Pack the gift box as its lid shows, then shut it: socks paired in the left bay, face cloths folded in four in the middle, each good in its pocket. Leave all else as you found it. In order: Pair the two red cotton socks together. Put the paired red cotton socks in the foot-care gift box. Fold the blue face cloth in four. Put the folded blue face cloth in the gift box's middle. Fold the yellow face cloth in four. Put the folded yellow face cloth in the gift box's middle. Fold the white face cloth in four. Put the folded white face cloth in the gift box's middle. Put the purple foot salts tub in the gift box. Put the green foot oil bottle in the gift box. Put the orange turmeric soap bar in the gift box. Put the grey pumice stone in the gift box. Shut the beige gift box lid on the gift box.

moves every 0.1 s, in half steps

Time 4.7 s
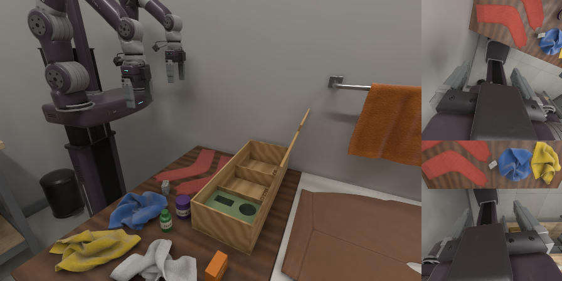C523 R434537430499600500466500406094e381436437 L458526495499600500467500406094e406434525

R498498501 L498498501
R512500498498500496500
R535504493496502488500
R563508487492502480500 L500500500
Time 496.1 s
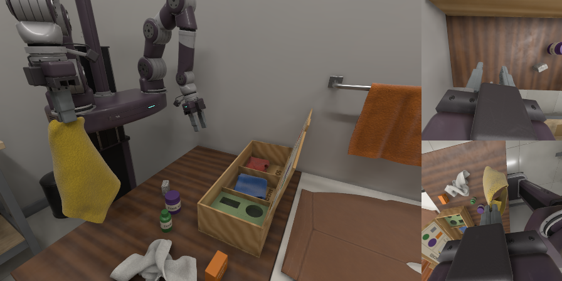C523 R411531367500600500414500550004e384431414 L486575466527595484439504421040e470451475

hold
hold
hold
hold
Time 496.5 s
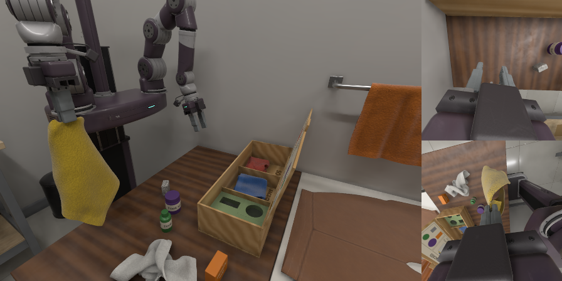C523 R411531367500600500414500550004e384431414 L486575466527595484439504421040e470451475

hold
hold
hold
hold
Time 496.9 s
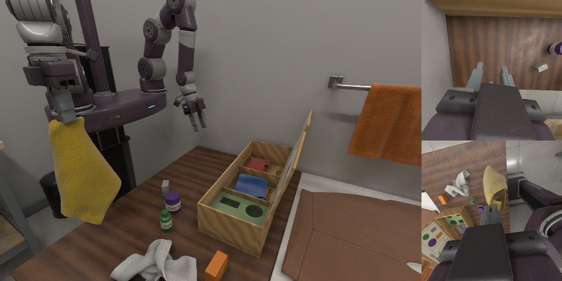C523 R411531367500600500414500550004e384431414 L486575466527595484439504421040e470451475

hold
hold
hold
hold
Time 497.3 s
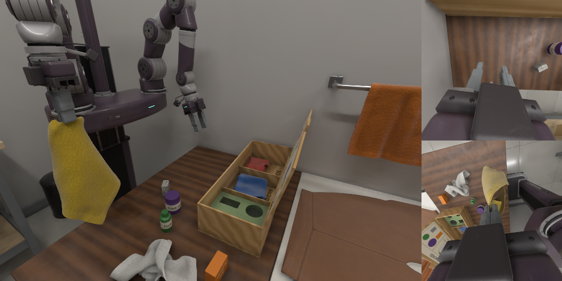C523 R411531367500600500414500550004e384431414 L486575466527595484439504421040e470451475

hold
hold
hold
hold
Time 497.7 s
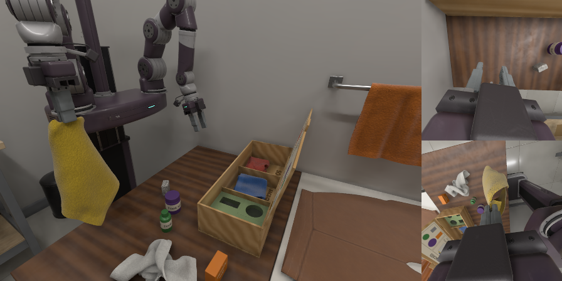C523 R411531367500600500414500550004e384431414 L486575466527595484439504421040e470451475

hold
hold
hold
hold
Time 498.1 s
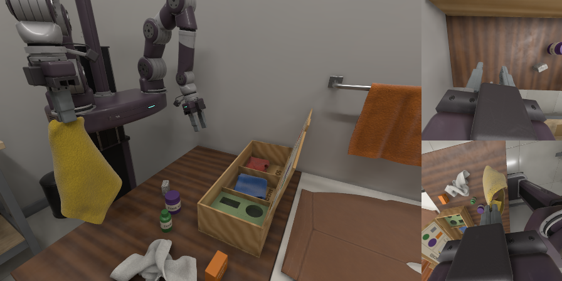C523 R411531367500600500414500550004e384431414 L486575466527595484439504421040e470451475

hold
hold
hold
hold
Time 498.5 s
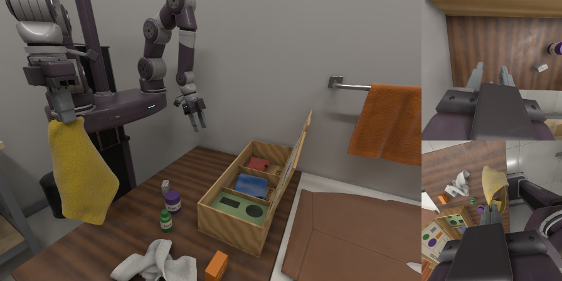C523 R411531367500600500414500550004e384431414 L486575466527595484439504421040e470451475

hold
hold
hold
hold
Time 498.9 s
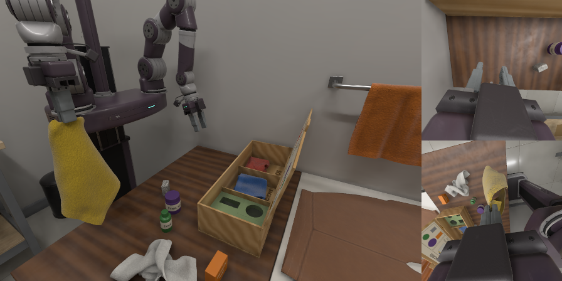C523 R411531367500600500414500550004e384431414 L486575466527595484439504421040e470451475

hold
hold
hold
R509498518
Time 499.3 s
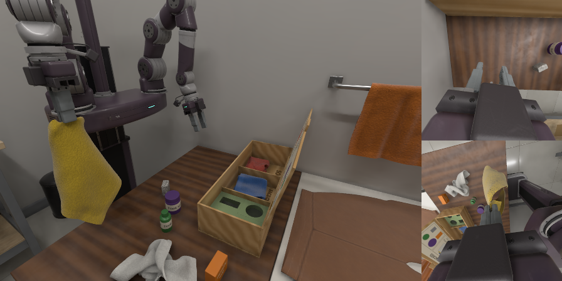C523 R411531367500600500414500550004e384431414 L486575466527595484439504421040e470451475

R523496535498498501500
R535494554
R542494566
R546492571
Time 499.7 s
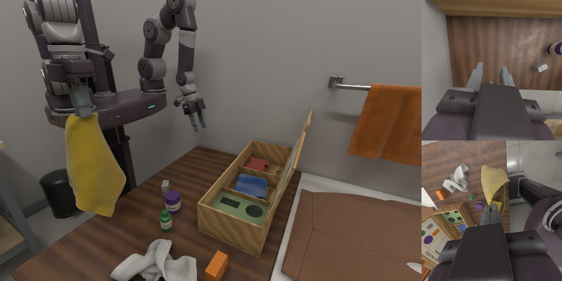C523 R418531377499600499413500550004e381431418 L486575466527595484439504421040e470451475

R549492572
R549494572503498496500
R551496571
R554496569
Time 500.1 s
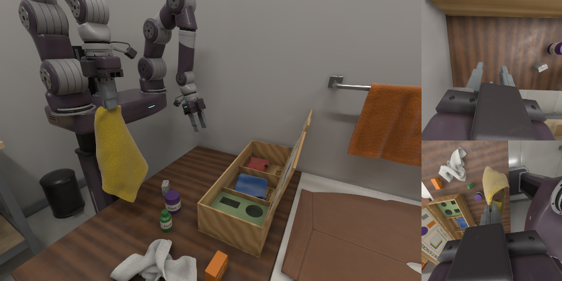C523 R428529391500600498413501549004e380431418 L486575466527595484439504421040e470451475

R557496565
R562498562
R564500561
R565500559
